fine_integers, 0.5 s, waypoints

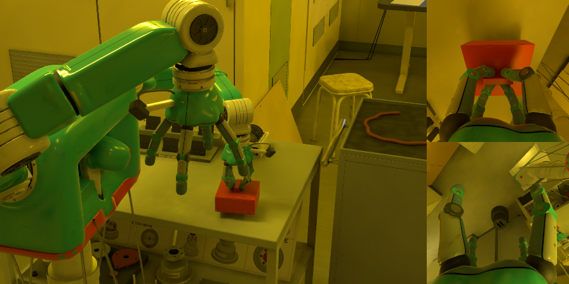R 418 -312 1355, 0 0 -100, -1 100 0, 126, tips 0 -73 123, 72 0 123, 0 72 123, -72 0 123. L 335 337 959, 1 0 -100, 74 -67 1, 18, tips 0 17 122, 16 0 123, 0 -15 122, -14 0 122. Base. Camera 664 -1104 1777, -24 87 -42, 97 26 -1
41847,-31171,135465,123,-31394,-23,12610,0,-7261,12319,7240,0,12327,0,7240,12327,-7241,0,12326,33497,33667,95931,28660,12763,79,1791,0,1675,12166,1615,0,12262,0,-1456,12211,-1398,0,12226,0,0,0

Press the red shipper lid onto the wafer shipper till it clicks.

41779,-31135,135496,126,-31397,-19,12610,0,-7253,12323,7235,0,12329,0,7235,12329,-7235,0,12329,31981,43826,99963,25733,17947,81,291,0,-189,11054,-1403,0,10214,0,1315,10282,1433,0,10193,5,0,-2
